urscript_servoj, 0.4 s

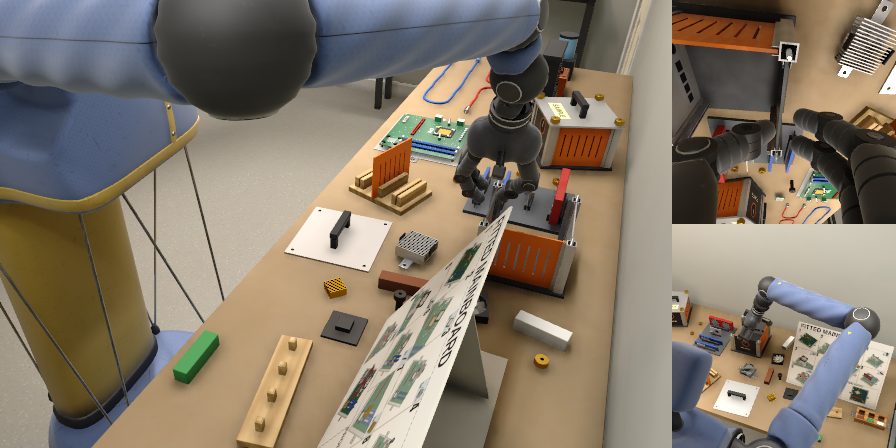R joints 101 20 -102 95 -59 17 -12, 777 128 137, -5 38 -92, -100 -3 4, 16, tips 0 -20 176, 15 18 177, -15 18 178. Torso joints 648. Base. Camera 837 -772 662, -30 76 -57, 93 37 1
servoj([1.7679, 0.3492, -1.7854, 1.6569, -1.0268, 0.3033, -0.2042])
rq_move(228)
set_thumb([0.000, -0.020, 0.176])
set_index([0.015, 0.018, 0.177])
set_middle([-0.015, 0.018, 0.178])
set_torso([0.648])
set_base([0.000, 0.000, 0.0000])

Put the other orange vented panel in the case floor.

servoj([1.8145, 0.3011, -1.7807, 1.8617, -1.0538, 0.0202, 0.0785])
set_index([0.015, 0.019, 0.177])
set_base([0.000, 0.000, 0.0001])
